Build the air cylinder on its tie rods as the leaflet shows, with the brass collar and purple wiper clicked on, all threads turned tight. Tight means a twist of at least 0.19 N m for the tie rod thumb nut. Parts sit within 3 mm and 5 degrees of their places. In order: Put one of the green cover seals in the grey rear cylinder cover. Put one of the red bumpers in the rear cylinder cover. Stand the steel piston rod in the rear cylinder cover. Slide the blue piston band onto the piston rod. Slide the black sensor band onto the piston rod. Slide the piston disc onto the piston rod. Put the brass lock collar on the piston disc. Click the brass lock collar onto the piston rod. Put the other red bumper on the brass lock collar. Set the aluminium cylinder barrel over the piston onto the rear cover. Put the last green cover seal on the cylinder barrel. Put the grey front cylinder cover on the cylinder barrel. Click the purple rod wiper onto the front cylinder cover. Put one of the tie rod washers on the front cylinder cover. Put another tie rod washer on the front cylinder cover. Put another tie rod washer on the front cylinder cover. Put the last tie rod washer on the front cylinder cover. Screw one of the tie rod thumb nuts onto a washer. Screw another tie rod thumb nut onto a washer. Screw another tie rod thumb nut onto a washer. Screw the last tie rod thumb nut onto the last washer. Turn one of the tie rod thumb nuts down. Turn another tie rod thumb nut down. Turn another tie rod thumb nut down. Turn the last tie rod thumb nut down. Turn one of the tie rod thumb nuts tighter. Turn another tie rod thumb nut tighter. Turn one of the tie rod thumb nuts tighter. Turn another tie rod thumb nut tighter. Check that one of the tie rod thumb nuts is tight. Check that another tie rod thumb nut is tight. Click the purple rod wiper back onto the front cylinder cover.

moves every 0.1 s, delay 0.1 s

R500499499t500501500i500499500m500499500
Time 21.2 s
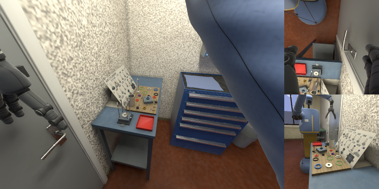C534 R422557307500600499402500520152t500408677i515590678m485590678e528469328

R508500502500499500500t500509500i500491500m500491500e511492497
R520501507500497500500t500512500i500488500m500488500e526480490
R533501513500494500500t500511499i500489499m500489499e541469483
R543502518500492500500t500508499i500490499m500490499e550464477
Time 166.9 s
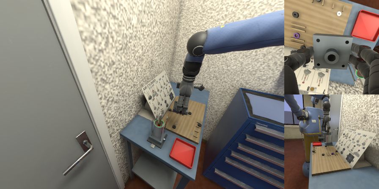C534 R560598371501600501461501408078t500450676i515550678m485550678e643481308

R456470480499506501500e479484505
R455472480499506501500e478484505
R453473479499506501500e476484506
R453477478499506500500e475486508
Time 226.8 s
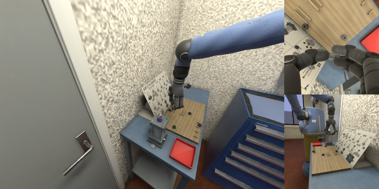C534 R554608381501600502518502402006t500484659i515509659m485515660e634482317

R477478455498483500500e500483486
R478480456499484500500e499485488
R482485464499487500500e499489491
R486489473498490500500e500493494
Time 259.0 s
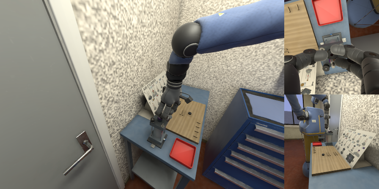C534 R533593345501600501419501441009t500481659i515507660m485518660e631477315

R487504495499509501500
hold
Rt500508496i500496498
Rt500507496i500497498m500493497
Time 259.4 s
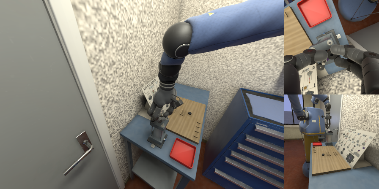C534 R529594343500600500413500451009t500480659i515507660m485518660e630478317

R499500499
R504507497
R508515494i500497499
R507516495
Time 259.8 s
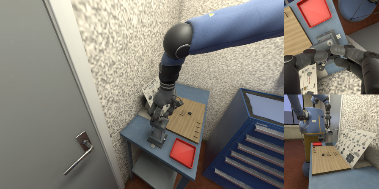C534 R530596343500600500413500451009t500481659i515507660m485518660e632480317

R502513497
R499508499
R498506499
hold
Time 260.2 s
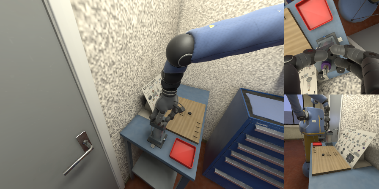C534 R532601342500600499413500451009t500481659i515507661m485518660e632483319

hold
hold
hold
R498503500t500508495i500496498m500492496
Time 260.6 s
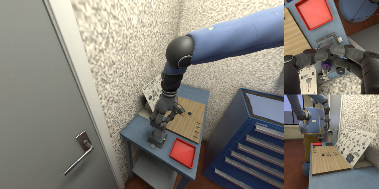C534 R532602342500600500413500451009t500481659i515507661m485518660e632483319

R498507500t500513492i500492495m500488494e500503503
R499507499t500516490i500489494m500485493
R499504499t500513492i500492495m500489494
Rt500504498i500502501m500496498
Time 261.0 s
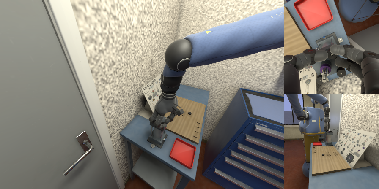C534 R532605342500600500413500451005t500481659i515500657m485518661e632484320

Rt500498500i500509505m500500499
Rt500497500i500510504m500502500
Rt500496500i500508502m500504500
Rt500495500i500508502m500505500
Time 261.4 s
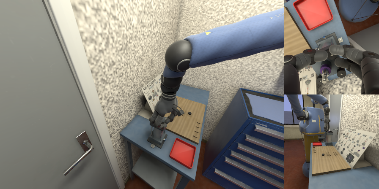C534 R532605342500600500413500451009t500480659i515505659m485518660e632484321

Rt500495500i500519502m500505500
Rt500498500i500521502m500501500
Ri500512501
Rt500501500i500502500
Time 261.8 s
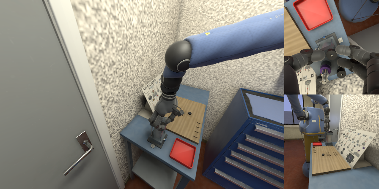C534 R532606342500600500413500451025t500475659i515521660m485524660e632484321

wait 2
Ri500499500
Ri500499500
hold
R499497499
R500486500
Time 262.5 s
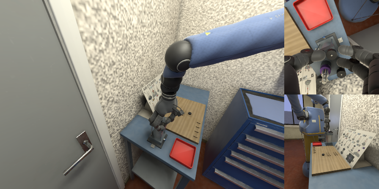C534 R532606342500600500413500451025t500475659i515523660m485523660e632484321

R502474502500499500500t500499500i500502500m500502500
R512469511500497500500
R523473521500497499500e517487476
R532486529500496499500e514483473
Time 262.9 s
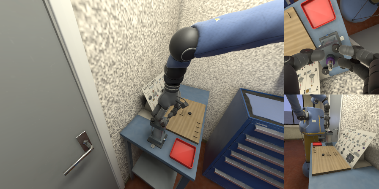C534 R537594347500600500415500448027t500475659i515524660m485524660e636479313

R536498533500496499500e514491480
R537507535501496500500e517505489
R537513535501496500500e518514496
R536517533501497499500e515517500
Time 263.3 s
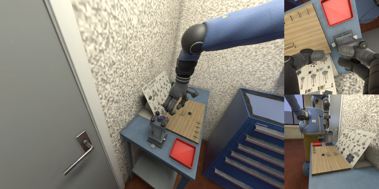C534 R551596360499600499418499443028t500475659i515525660m485525660e641477307

R535519532501497499500e513517502
R534521531501496499500e512517503
R534522531501496499500e511518504
R534524530501496499500e510519505
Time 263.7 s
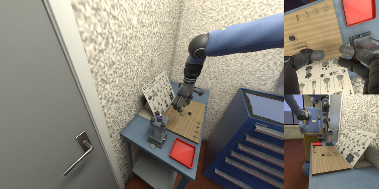C534 R568606375499600499421499438028t500475659i515525660m485525660e647486308

R534524531501496499500e510522507
R533525530501496499500e512528509
R532526530502496499500e510527509
R532528530502496499500e506523509
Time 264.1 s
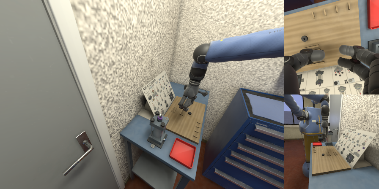C534 R583617388499600499425499434028t500475659i515525660m485525660e651495311

R531528529501496499500e503520510
R530529528501497499500e502521511
R528529526501497499500e501521511
R521525520501497499500e501519510
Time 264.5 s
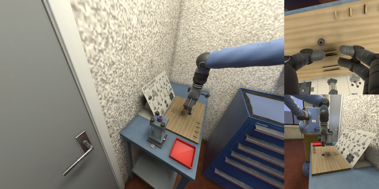C534 R597629400500600499429499430028t500474659i515525660m485525660e652503315

R513520513501498500500e501516508
R505511506
R501503501501499499500
hold
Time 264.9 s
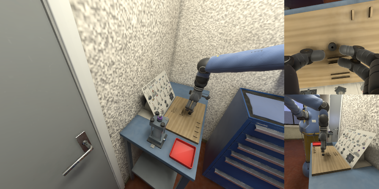C534 R601636404499600499430499429028t500474659i515525660m485525660e651506317

hold
R499507498
R499515498e507520503
R499520498e510529504
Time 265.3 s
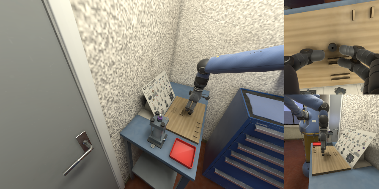C534 R601638404500600500431500428028t500474659i515525660m485525660e653509318

R499520499501501500500
R498515499
R498508499
R498503499
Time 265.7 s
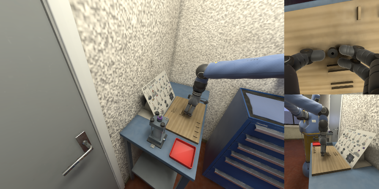C534 R601645404500600500430500429028t500474659i515525660m485525660e654515318

hold
hold
Rt500505500i500495500m500496500
Rt500506500m500495500
Ri500495500m500495500
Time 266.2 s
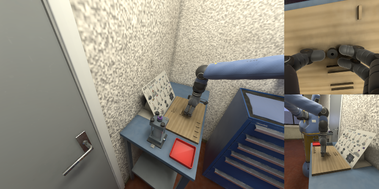C534 R601646404500600501430501429023t500477659i515522660m485523660e654516319

Rt500503500i500495500m500495500
Rt500502500i500495500m500495500
Rt500503500i500495500m500495500
Rt500503500i500495500m500495500
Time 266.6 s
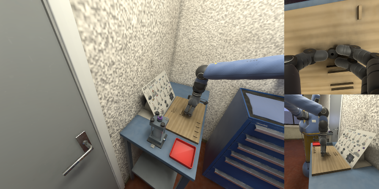C534 R601646404500600501430501429014t500481659i515517660m485517660e654516319

Rt500499499i500500499m500494499
Rm500494499
Rt500502498i500498499m500499499
Rt500505498i500496499m500499499
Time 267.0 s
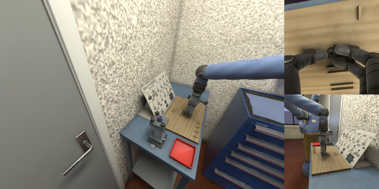C534 R601646404500600501430501429012t500480659i515516660m485513661e654516319

Rt500508497i500494498m500498498
Rt500507497
hold
Ri500493497
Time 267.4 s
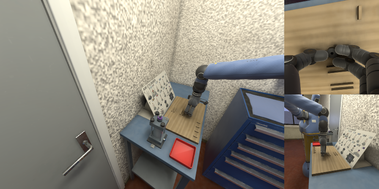C534 R601646404500600501430501429012t500481659i515516661m485513660e654516319

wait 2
R499494499
R498488498500499500500
R490478492500494500500
R481470484500489500500
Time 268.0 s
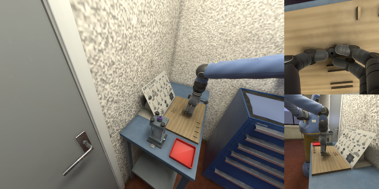C534 R600643403500600500431500428012t500481659i515516661m485513660e655514317

R472467477500484500500
R466469472499480500500i500492496e494478495
R463470470499478499500t500507496i500491495m500496498e491476496
R463471470499478499500t500508496e491477496
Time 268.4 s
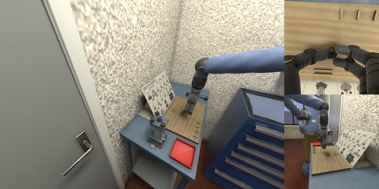C534 R588630394500600501451501413011t500481659i515516661m485513660e653503314

R463472470499479500500i500490495e492480496
R462472470499479500500e491480497
R462472469499478500500e490479497
R462472469499478500500e489479497
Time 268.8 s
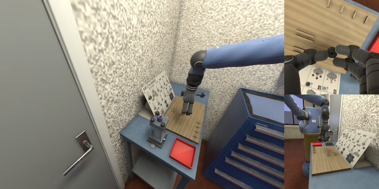C534 R573618381501600501481501402011t500481659i515516661m485513660e649493312

R462472470499479500500e488480497
R462473470499479500500e486480498
R462473469499478500500e486480498
R461472469499478500500e485479498
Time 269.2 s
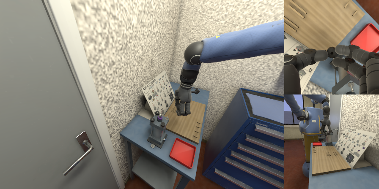C534 R558607368501600502512501401011t500481659i515516661m485513660e642483311

R461474469498479500500e484481499
R463475471498480500500e484482498
R470481476499483501500e487486498
R477486482499487501500i500490494m500497499
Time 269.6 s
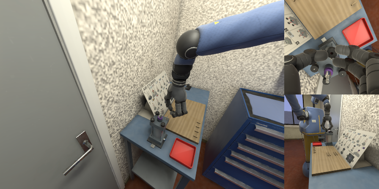C534 R543596356501600501541501409011t500481659i515516661m485513660e635474310

R487493490
R494497497499498500500t500507496i500491494m500498499
Rt500506497m500499500
Ri500492495
